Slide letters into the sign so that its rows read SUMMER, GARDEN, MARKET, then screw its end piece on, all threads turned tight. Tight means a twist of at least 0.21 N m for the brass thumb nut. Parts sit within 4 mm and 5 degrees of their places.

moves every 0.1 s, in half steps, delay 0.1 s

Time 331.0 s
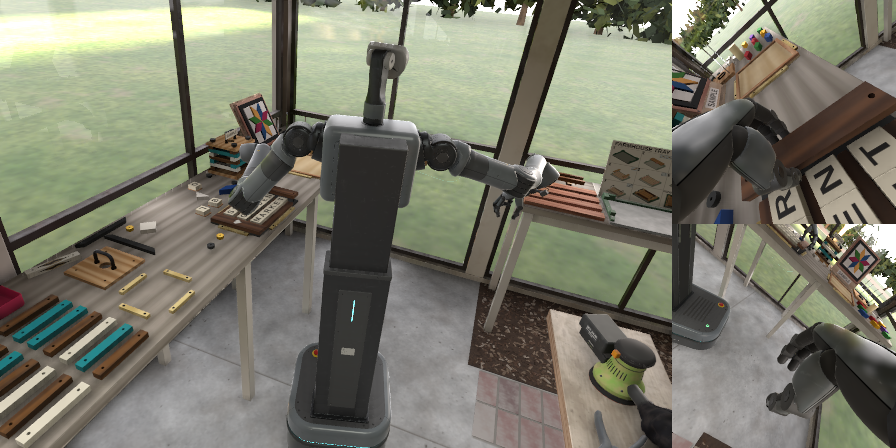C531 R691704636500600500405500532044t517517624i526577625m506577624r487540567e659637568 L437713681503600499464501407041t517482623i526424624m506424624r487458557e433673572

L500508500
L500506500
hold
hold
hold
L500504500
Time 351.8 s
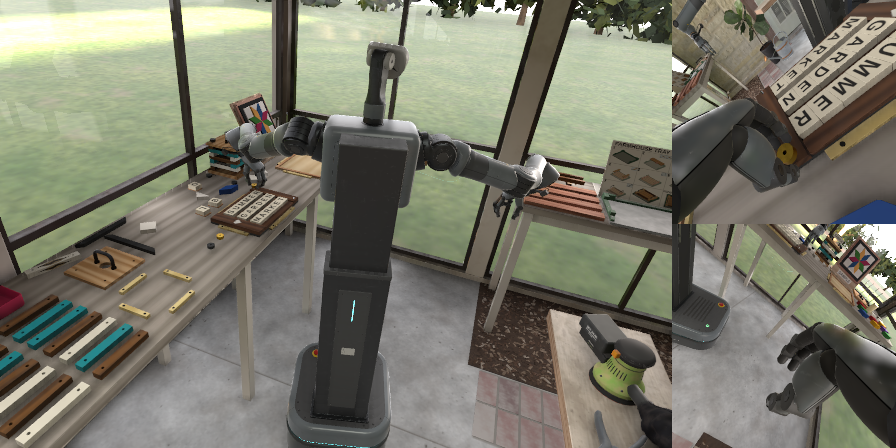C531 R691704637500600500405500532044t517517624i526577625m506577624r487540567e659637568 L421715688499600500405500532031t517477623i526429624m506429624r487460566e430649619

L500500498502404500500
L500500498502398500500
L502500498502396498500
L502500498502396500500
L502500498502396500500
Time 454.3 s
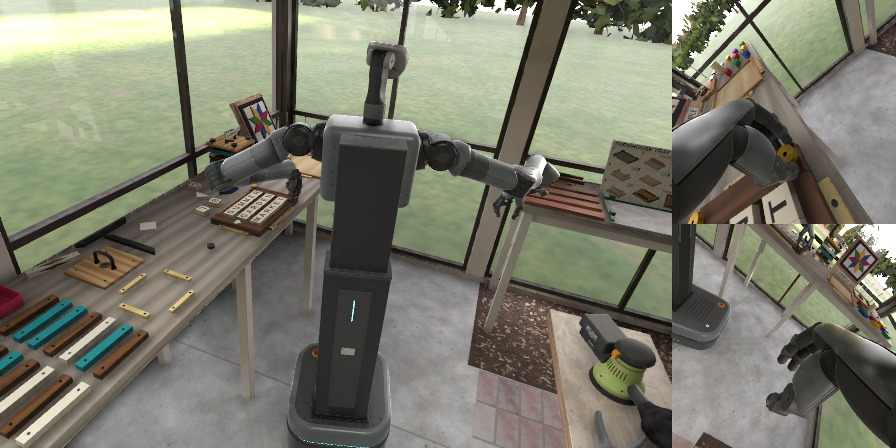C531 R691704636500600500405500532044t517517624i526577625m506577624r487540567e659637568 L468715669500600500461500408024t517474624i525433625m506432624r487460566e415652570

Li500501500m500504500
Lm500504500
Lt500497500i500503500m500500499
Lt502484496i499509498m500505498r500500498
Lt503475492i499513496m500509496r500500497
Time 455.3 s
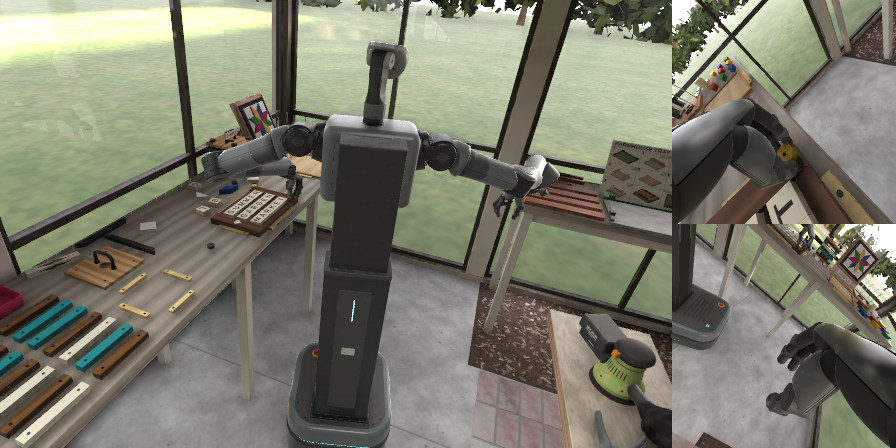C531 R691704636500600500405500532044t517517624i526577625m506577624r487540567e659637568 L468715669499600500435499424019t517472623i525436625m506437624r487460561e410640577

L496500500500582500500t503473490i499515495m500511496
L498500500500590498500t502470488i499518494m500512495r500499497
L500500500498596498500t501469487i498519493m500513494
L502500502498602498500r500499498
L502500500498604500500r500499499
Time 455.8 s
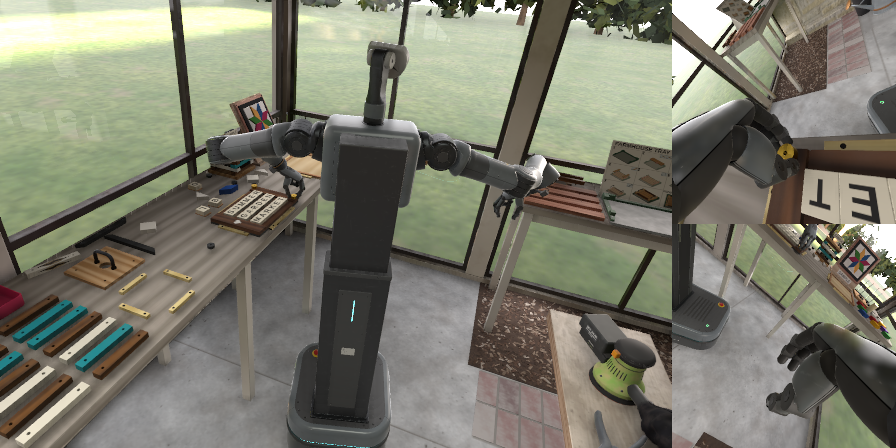C531 R691704636500600500405500532044t517517624i526577625m506577624r487540567e659637568 L467715670500600501401500487017t520470623i525435625m506437623r487459558e411637590

L502500500498592500500t499470488m500512495r500499499
L502500498498574500500
L502498498498544500500t495470488r500499499
L500500498500518502500
hold
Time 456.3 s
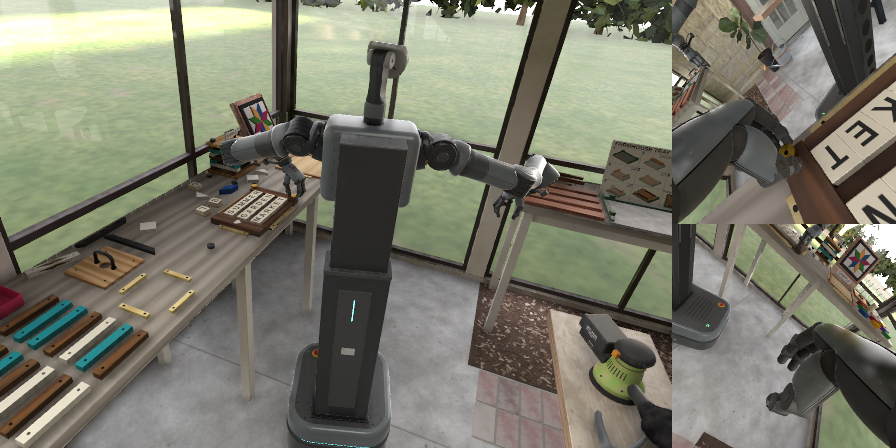C531 R691704637500600500405500532044t517517624i526577625m506577624r487540567e659637568 L468715670500600500412500547017t524470623i525434625m506439623r486457556e419644605

Lt492470487i498521492
hold
Lt496483495i499512497m500506498
Lt500498500i500501500m500501500
Lt500501500i500499500m500499500
L498500498t499501500i500499500m500498500
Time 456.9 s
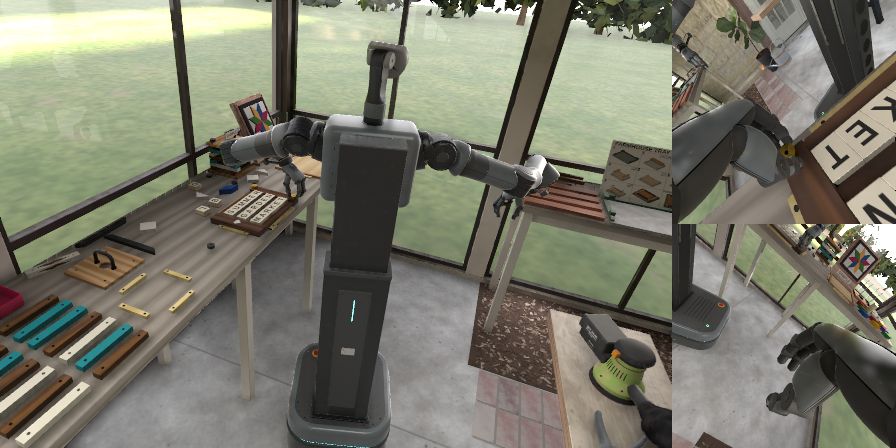C531 R691704637500600500405500532044t517517624i526577625m506577624r487540567e659637568 L468715670500600500412500548020t525472624i525433626m506438624r486457556e419644605

Lt499502500i500499500m500497500
Lt499502500i500498500m500498500
Lt497505500i500495499m500494500r500501503
Lt495505500i500496499m500493500r500502506
Lt494503500i500498499r500502508
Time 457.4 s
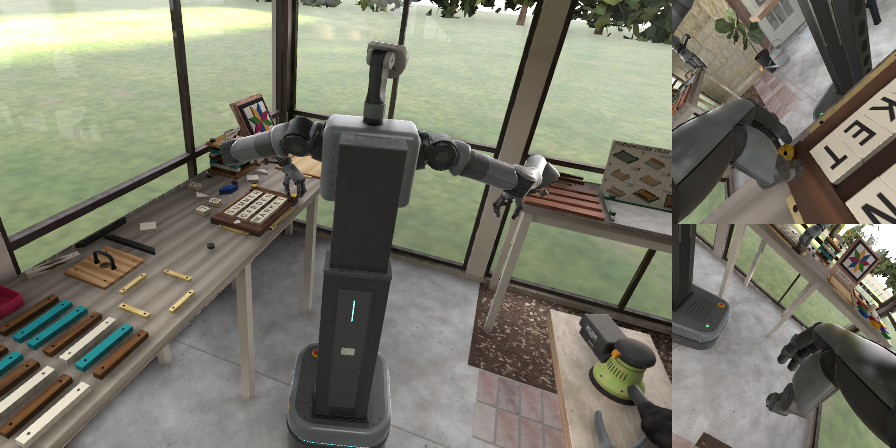C531 R691704637500600500405500532044t517517624i526577625m506577624r487540567e659637568 L468715670500600500412500548030t522476624i526429625m506431624r487458559e419644605

Lm500498501
Lt497500500r500501504
Lr500500503
hold
hold
L500484500
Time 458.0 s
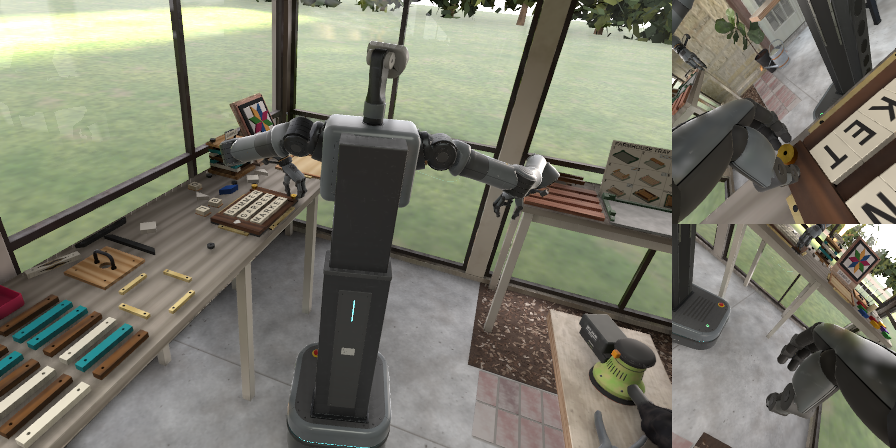C531 R691704637500600500405500532044t517517624i526577625m506577624r487540567e659637568 L468715670500600500412500548032t517478624i526428624m506429625r487460567e419644605

L500464496t500503500i500497500m500497500
L502440484t500509500i501492500m500491500
L505424466t500514500i501487500m500486500
L505420448t500513500i501488500m500487500
L508424432
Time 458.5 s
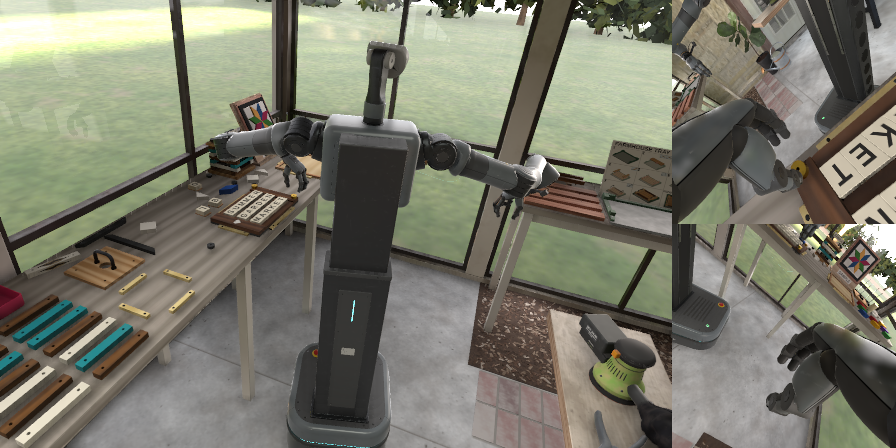C531 R691704637500600500405500532044t517517624i526577625m506577624r487540567e659637568 L468699663499600501412499548056t517489624i527417624m506416625r487459567e413635599

L510430428
L508436432
L507450448e487432470
L505466466
L502482484
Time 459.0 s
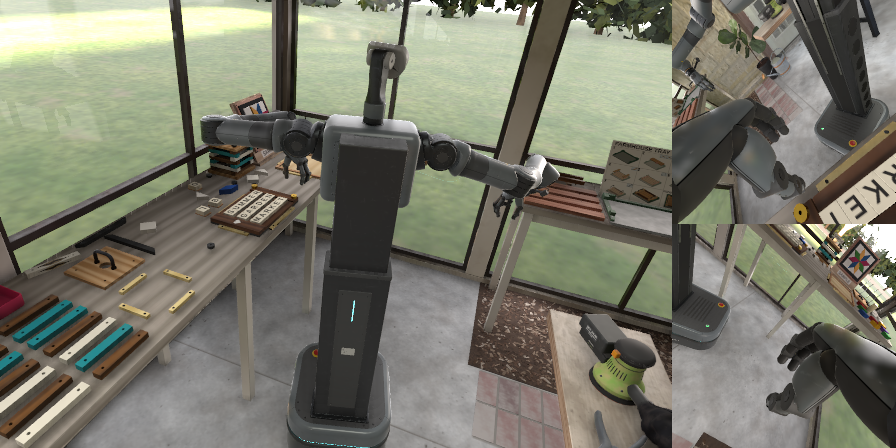C531 R691704636500600500405500532044t517517624i526577625m506577624r487540567e659637568 L470684648499600501412499548063t517493624i527414624m506413625r487459567e407617589

L500494494498500498500
hold
hold
hold
hold
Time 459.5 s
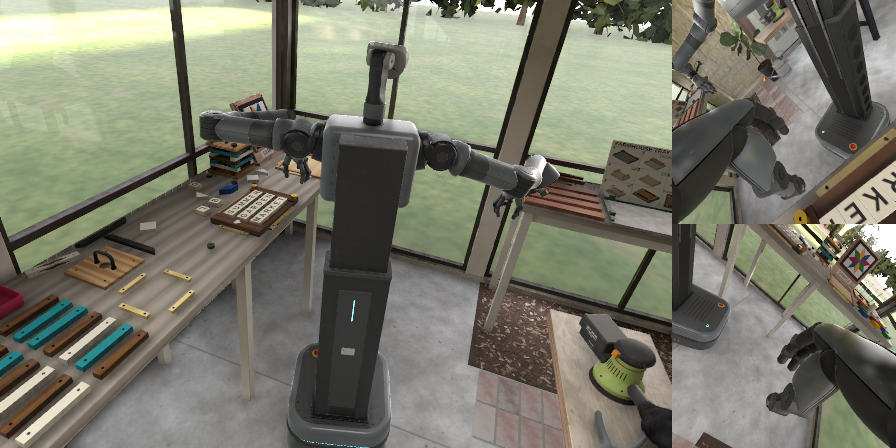C531 R691704636500600500405500532044t517517624i526577625m506577624r487540567e659637568 L470683647500600500412500548063t517493624i527414624m506413625r487459567e407616588

hold
hold
hold
hold
hold
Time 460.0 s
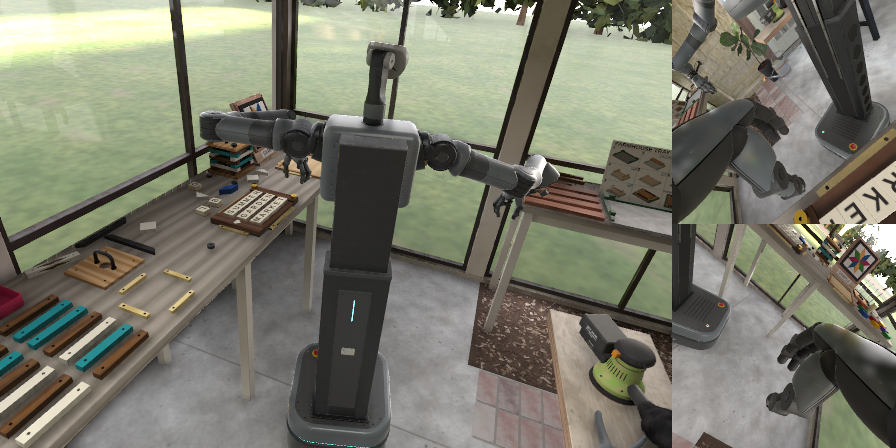C531 R691704636500600500405500532044t517517624i526577625m506577624r487540567e659637568 L470683647500600500412500548063t517493624i527414624m506413625r487459567e407616588

hold
hold
hold
hold
hold
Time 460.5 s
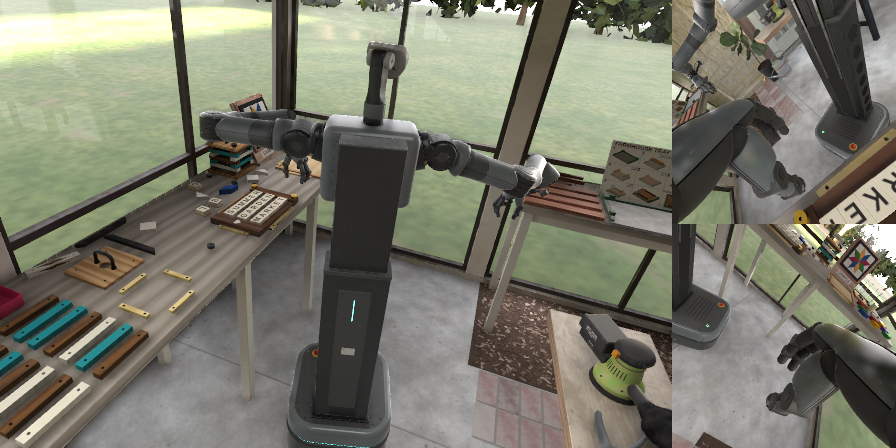C531 R691704636500600500405500532044t517517624i526577625m506577624r487540567e659637568 L470683647500600500412500548063t517493624i527414624m506413625r487459567e407616588

done
